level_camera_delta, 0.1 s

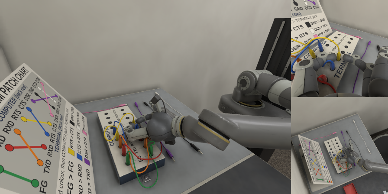R -36 336 432, -74 38 56, 60 -2 80, 17, tips 0 -21 158, 30 120 161, 0 19 160, -30 123 159. Base. Camera 1213, 1 46 89, 100 -1 0

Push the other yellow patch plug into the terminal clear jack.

R507479506501496499501t500498500i500504497m500500501r500503497 B500500500
